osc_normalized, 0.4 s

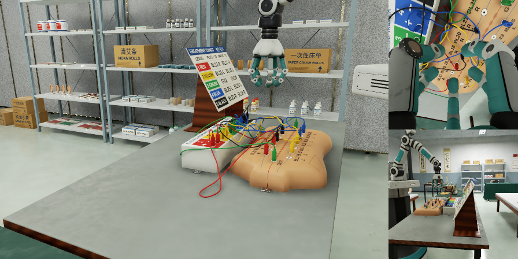R 459 302 252, 1 0 -100, -97 -23 -1, 49, tips 0 -32 147, 31 -10 147, 19 26 146, -19 26 146, -31 -10 147. Base. Camera -521 894 395, 92 -30 -27, -31 -95 -1

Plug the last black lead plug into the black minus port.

[-0.647, -0.014, 0.105, -0.009, -0.001, 0.173, 0.38, 0.000, 0.000, 0.000, 0.000, 0.000, 0.000, 0.000, 0.000, 0.000, 0.000, 0.000, 0.000, 0.000, 0.000, 0.000, 0.000, 0.000, 0.000]
